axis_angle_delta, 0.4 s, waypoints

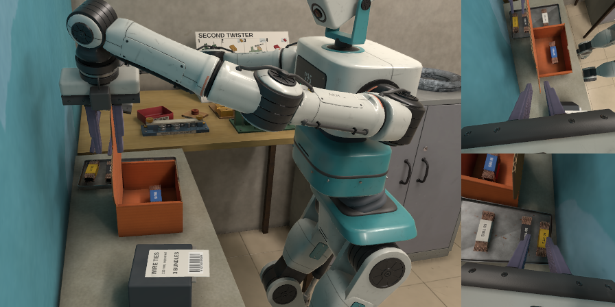R 668 -189 70, 19 48 -86, 98 -6 18, 37. L 610 180 249, 0 -33 -94, -100 -1 1, 29. Base. Camera 532 988 610, -18 -89 -43, -98 18 4

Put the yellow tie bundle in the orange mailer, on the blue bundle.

right position: 2.3 0.1 -0.6; rotation: -0.52 -0.76 -0.39 2.2
left position: 0.0 0.0 0.0; rotation: -0.78 0.60 -0.18 0.1
base: 0.0 0.0 0.0
